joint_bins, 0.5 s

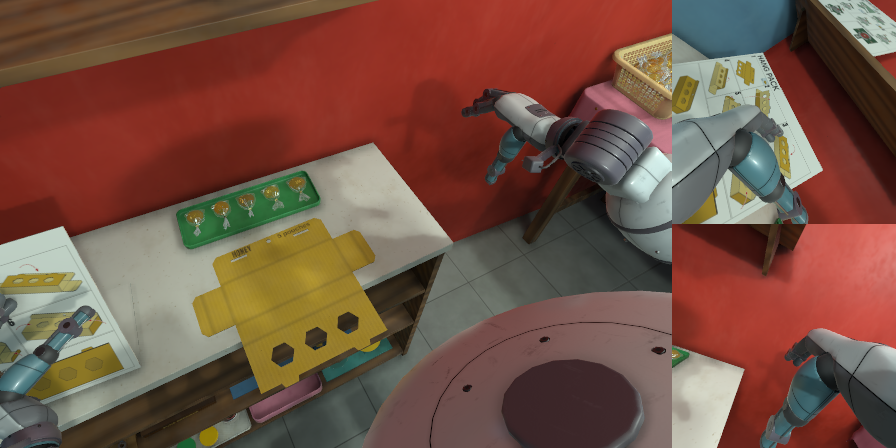R joints 27 64 33 142 47 -79 51, 593 -431 211, 43 5 -90, 88 -27 40, 119, tips 21 -14 152, 30 130 154, 6 130 155. L joints 33 22 27 139 36 -52 94, 651 375 218, 78 -63 4, -63 -78 8, 119, tips 21 13 152, 30 -130 154, 6 -130 154. Torso joints 283. Base. Camera 209 116 782, 51 -28 -81, -50 -86 -1

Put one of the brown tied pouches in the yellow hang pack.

127 126 131 128 129 128 126 255 128 128 128 128 128 128 128 128 128 128 128 128 130 128 127 128 255 128 128 128 128 128 128 128 128 128 128 100 112 128
